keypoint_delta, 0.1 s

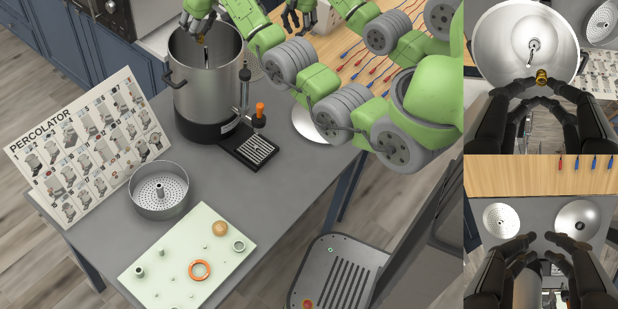R 217 986 1217, 0 100 0, 75 0 -67, 12, tips 19 -14 146, 18 14 147, -18 14 147, -18 -14 146. L -92 855 1048, -21 96 16, -61 0 -79, 14, tips 18 15 146, 18 -14 146, -18 -6 145, -18 5 146. Base. Camera 1256, 1 81 59, 100 -1 0

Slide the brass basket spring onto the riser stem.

Rt500500500i500500500m500500500 L511506524510500515495500492t500491497i500513495m500511495r500489494 B500500500
